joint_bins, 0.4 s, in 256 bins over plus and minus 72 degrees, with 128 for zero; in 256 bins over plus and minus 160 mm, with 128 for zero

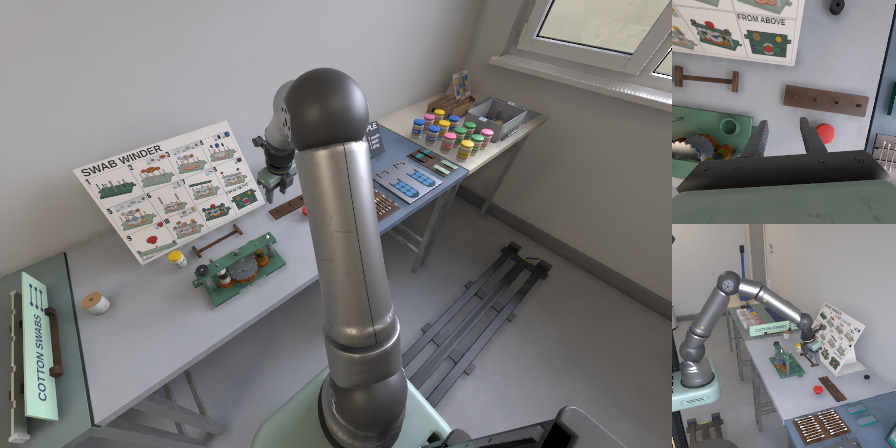R joints 24 28 7 99 9 39 -38, 596 -159 131, 28 6 -96, 23 -97 0, 45. Torso joints 443. Base. Camera -6 99 675, 53 -43 -73, -64 -77 0

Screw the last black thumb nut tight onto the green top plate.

142 145 134 109 137 121 114 104 128 128 128 128
